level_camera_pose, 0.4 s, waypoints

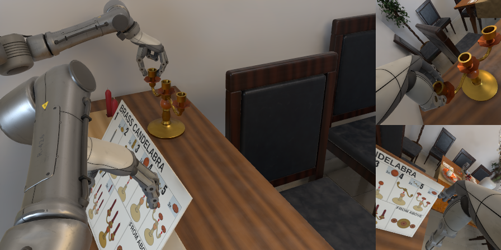R -116 517 573, 1 100 0, 97 -1 25, 104, tips 9 -10 133, 25 112 135, 7 113 135, -11 113 131. L -110 628 1346, -1 100 0, -98 -1 -22, 29, tips 15 -28 134, 26 -73 135, 7 -73 135, -11 -47 60. Base. Camera 806, 1 53 85, 100 -2 0
R471629393501600500597499525104t500500500i500500500m500500500r500500500 L473657586499600500402499478029t500500500i500500500m500500500r500500500 B500500500

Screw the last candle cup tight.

L473657586500600500447500415032t500501500i500498500m500499500r500501503
